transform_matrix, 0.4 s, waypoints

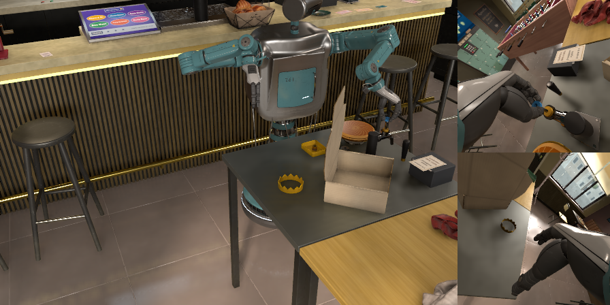R 425 -330 271, 0 0 -100, 97 -26 0, 96, tips 15 -12 123, 21 106 124, 4 106 125. L 612 190 173, 0 0 -100, -54 -84 -1, 13, tips 15 -33 124, 23 -59 125, 6 -62 125. Base. Camera 1997 -938 997, -83 26 -50, 31 95 -3
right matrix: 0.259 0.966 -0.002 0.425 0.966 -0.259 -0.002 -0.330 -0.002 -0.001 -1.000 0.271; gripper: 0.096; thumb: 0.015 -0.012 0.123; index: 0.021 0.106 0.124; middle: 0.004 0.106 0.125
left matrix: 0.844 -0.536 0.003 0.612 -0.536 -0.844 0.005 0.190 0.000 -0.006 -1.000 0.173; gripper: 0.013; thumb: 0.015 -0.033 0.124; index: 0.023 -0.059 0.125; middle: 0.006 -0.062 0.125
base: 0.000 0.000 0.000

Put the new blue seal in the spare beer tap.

right matrix: 0.259 0.966 -0.002 0.426 0.966 -0.259 -0.002 -0.330 -0.002 -0.001 -1.000 0.270
left matrix: 0.844 -0.536 0.000 0.612 -0.536 -0.844 0.005 0.190 -0.002 -0.004 -1.000 0.169; gripper: 0.000; thumb: 0.016 -0.048 0.119; index: 0.022 -0.053 0.123; middle: 0.006 -0.054 0.122
